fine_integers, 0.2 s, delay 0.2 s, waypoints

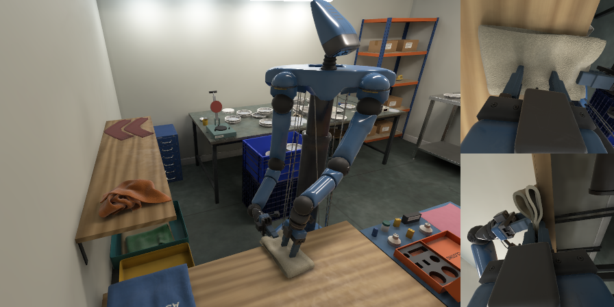R 556 -181 812, 82 57 5, 5 3 -100, 9. L 630 -117 829, 12 -17 -98, -82 -57 0, 55. Base. Camera 1462 -144 1676, -87 -23 -44, -25 97 -2
55629,-18139,81158,-13876,7254,-7663,943,62976,-11657,82875,26885,-14019,2786,5453,0,0,0

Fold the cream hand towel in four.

55652,-18150,81507,-13858,7231,-7687,1942,62911,-11644,82731,26897,-13987,2776,5465,36,26,2
